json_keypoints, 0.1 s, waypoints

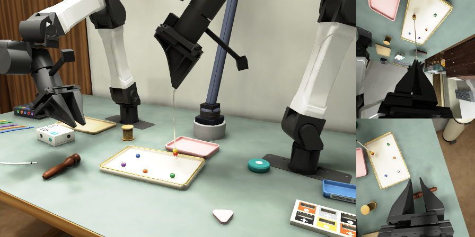R 397 -95 126, 2 56 -83, 100 3 4, 20. L 247 63 207, 25 -51 -82, 90 44 1, 2. Camera 739 446 319, -76 -58 -29, -61 79 0
{"right": {"points": [394.4, -162.1, 225.5, 376.5, -95.7, 125.2, 416.9, -94.6, 126.8]}, "left": {"points": [216.6, 124.8, 305.1, 257.0, 68.3, 206.7, 236.8, 58.5, 206.5]}}

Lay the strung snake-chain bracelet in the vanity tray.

{"right": {"points": [395.4, -161.8, 225.1, 377.3, -95.3, 124.8, 417.7, -93.9, 126.6]}, "left": {"points": [241.3, 99.9, 275.7, 283.2, 42.5, 178.5, 265.5, 33.2, 178.4]}}
